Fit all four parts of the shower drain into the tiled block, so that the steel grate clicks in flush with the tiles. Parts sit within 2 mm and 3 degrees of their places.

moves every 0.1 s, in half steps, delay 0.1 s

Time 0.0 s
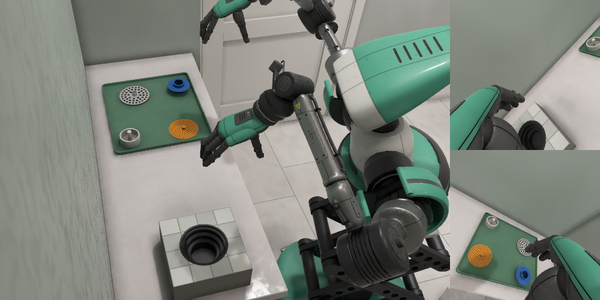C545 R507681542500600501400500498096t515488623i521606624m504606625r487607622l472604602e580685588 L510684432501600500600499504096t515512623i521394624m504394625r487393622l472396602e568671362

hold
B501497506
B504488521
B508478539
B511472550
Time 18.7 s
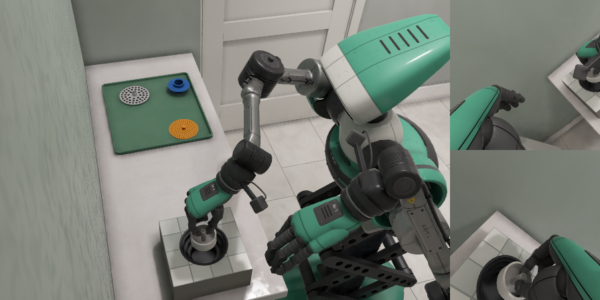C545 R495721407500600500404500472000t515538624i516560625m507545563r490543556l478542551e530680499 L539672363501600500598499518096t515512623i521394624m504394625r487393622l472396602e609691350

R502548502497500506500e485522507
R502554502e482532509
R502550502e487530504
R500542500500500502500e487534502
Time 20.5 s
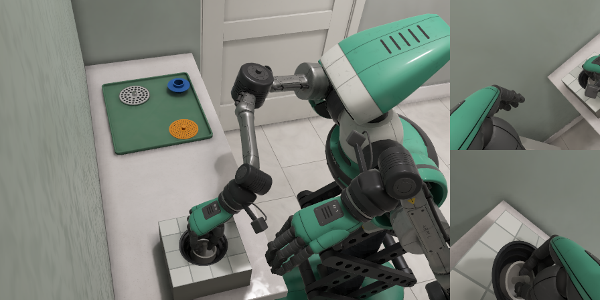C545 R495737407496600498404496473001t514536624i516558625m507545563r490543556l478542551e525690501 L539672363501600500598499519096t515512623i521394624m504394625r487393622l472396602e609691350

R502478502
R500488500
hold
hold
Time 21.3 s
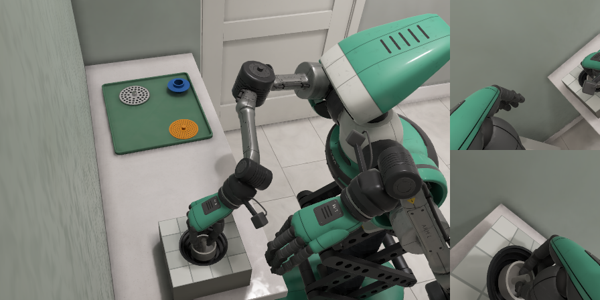C545 R495733407497600499404497473000t514536624i516558625m507545563r490543556l478542551e526688500 L539672363501600500598499518096t515512623i521394624m504394625r487393622l472396602e609690350

R499502494513500498500
R498502498508500499500
hold
hold
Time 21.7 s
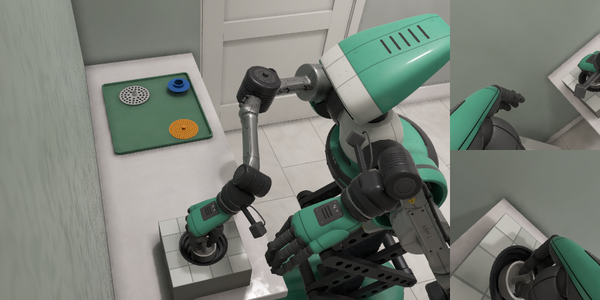C545 R495734406499600508404501473000t514536624i516558625m507545563r490543556l478542551e529689495 L539672363501600500598499519096t515512623i521394624m504394625r487393622l472396602e609690350

hold
R502504500
R502510500
R500518500
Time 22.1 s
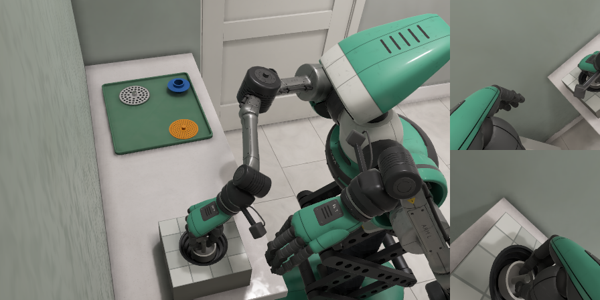C545 R495735406498600509404501473000t514536624i516558625m507545563r490543556l478542551e529689495 L539672363501600500598499518096t515512623i521394624m504394625r487393622l472396602e609690350

R500522500
R500524500
R502524500
R500520500t502510498
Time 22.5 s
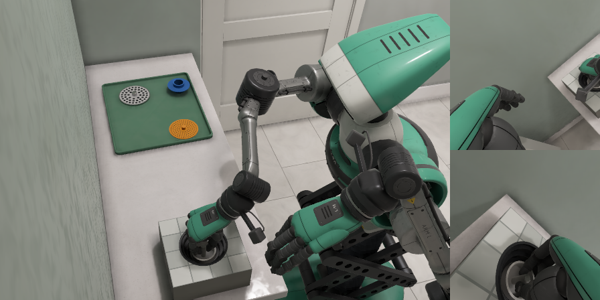C545 R495739406499600509404501473000t514536624i516558625m507545563r490543556l478542551e528690495 L539672363501600500598499518096t515512623i521394624m504394625r487393622l472396602e609690350

R500518500
hold
hold
hold
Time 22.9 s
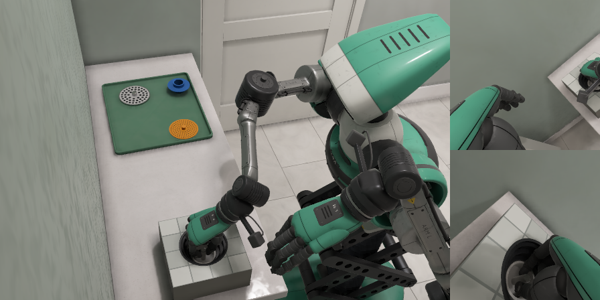C545 R495742406498600509404501473000t514536625i516558625m507545563r490543556l478542551e528692495 L539672363501600500598499518096t515512623i521394624m504394625r487393622l472396602e609690350

Rt501505498i501494498
Rt500500499i500499500
R500498500t500499500i500501500
Rt500499500i500502500
Rt500498500
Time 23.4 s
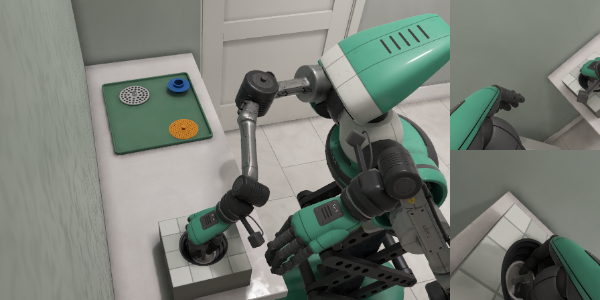C545 R495742406499600509404501473003t514534625i516560625m507545563r490543556l478542551e528692495 L539672363501600500598499518096t515512623i521394624m504394625r487393622l472396602e609690350

R502496502t500497500i499503500
R502488502t501491500i499508500m500500502r500498503l500499503
R500476502t501487500i499514500m500499507r500499503
R499454504t501484500i500517500m499500505r500498506l501498506
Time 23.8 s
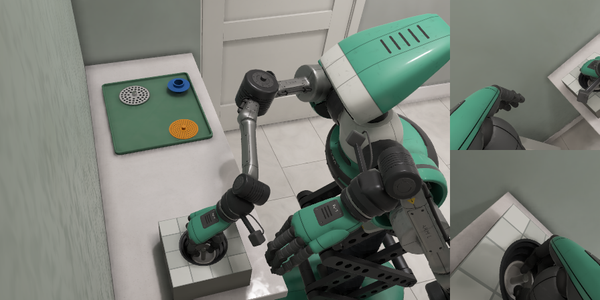C545 R495740406499600508404501473012t514528625i515566625m507545564r490542558l478541552e528691495 L539672363501600500598499518096t515512623i521394624m504394625r487393622l472396602e609690350

R500434512i500511500m499500506r500500504l500499504
R495424540m500500505r500500503l500500502
R490430569r500500502l500500502
R485454597500504500500m500500502r500500502l501499503
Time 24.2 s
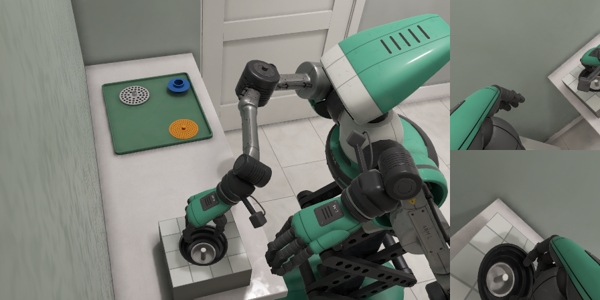C545 R494726413498600508404501473032t515514625i515579625m506544573r490542563l478540557e526684502 L539672363501600500598499518096t515512623i521394624m504394625r487393622l472396602e610690350

R483480609498508498500m500500501
R484496615498510498500r500499501l501500501
R484500617498510500500r500499501
R484500617498508500500
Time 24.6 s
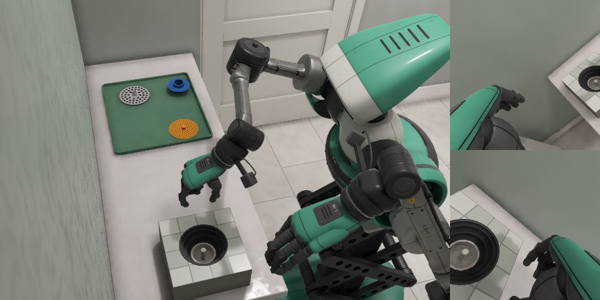C545 R491723433499600507403500477033t515514625i515579625m506544574r490541565l479539559e522682518 L539672363501600500598499518096t515512623i521394624m504394625r487393622l472396602e609690350

R484500617500508498500r500499501
R482500617500510498500
R482502615498510500500
R484500615498510500500
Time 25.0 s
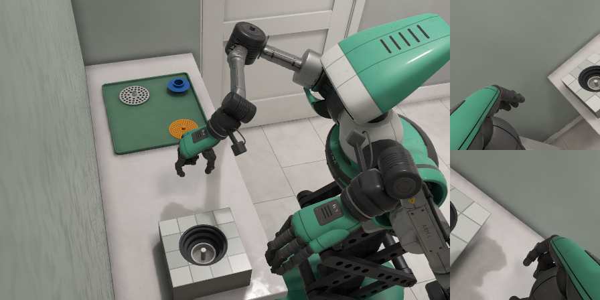C545 R487723457499600506401500484033t515514625i515579625m506544574r490540566l479539559e522683541 L539672363501600500598499518096t515512623i521394624m504394625r487393622l472396602e610690350

R484500615498508500500
R482500615500508498500
R482500615500508498500
R485500613498510500500
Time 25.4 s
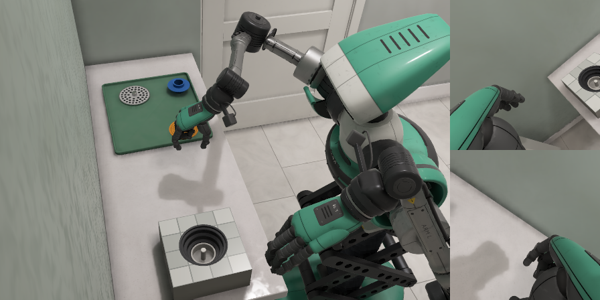C545 R484724480500600504401500489033t515514625i515579625m506544574r490540566l479539559e527687562 L539672363501600500598499518096t515512623i521394624m504394625r487393622l472396602e610690350

R485500613498510500500
R485500613498508500500
R482500615498508500500
R482500615498510500500
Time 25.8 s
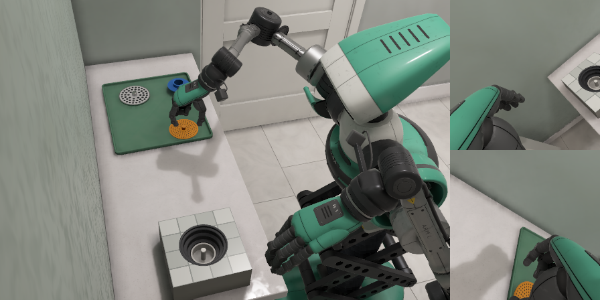C545 R481724503500600502400500496033t515514625i515579625m506544574r490540566l479539559e537692579 L539672363501600500598499518096t515512623i521394624m504394625r487393622l472396602e610690350

R483498613498510500500
R483498613498508500500
R483500613498508500500
R484500615498508500500
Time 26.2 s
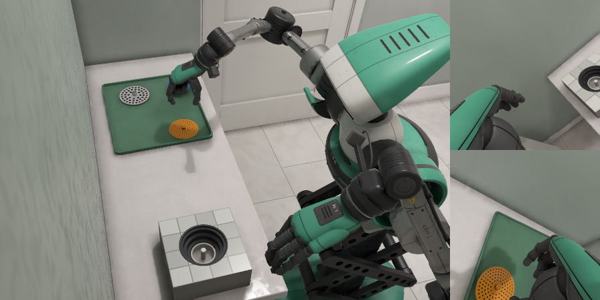C545 R477724527500600500400500502033t515514625i515579625m506544574r490540566l479539559e550698591 L539672363501600500598499518096t515512623i521394624m504394625r487393622l472396602e610690350

R483498613500508502500
R483498613500506502500
R483500613
R483508613
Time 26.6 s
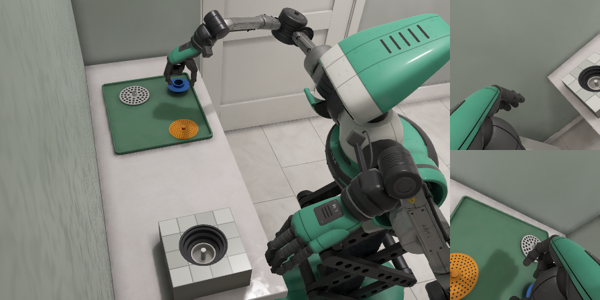C545 R474724550500600500400500507033t515514625i515579625m506544574r490540566l479539559e562702598 L539672363501600500598499518096t515512623i521394624m504394625r487393622l472396602e610690350

R484518607
R487542587
R489564563
R494564534
